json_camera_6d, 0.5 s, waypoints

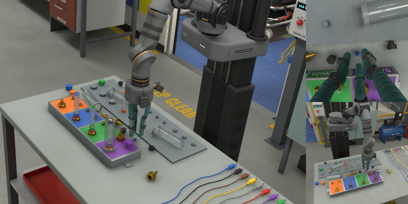R -63 106 1716, -9 86 50, 97 19 -15, 27. Base. Camera 990, 9 -86 -50
{"arm": {"position": [-0.063, 0.106, 1.716], "rotation": [0.218, -0.469, 0.856, 0.972, 0.185, -0.145], "gripper": 0.027}, "base": [0.000, 0.000, 0.000]}

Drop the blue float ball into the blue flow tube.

{"arm": {"position": [-0.066, 0.131, 1.729], "rotation": [0.217, -0.470, 0.856, 0.972, 0.185, -0.145], "gripper": 0.027}, "base": [0.000, 0.000, 0.000]}
